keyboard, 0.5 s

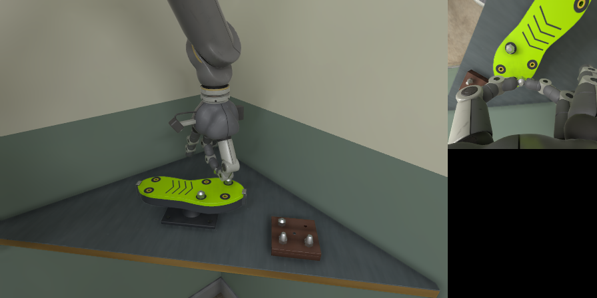R -19 343 540, 0 100 0, -44 1 90, 12, tips 0 -21 157, 30 114 166, 0 15 160, -30 114 166. Base. Camera 461, -1 47 88, 100 1 0

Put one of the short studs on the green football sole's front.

> a27 f12 w11 x12
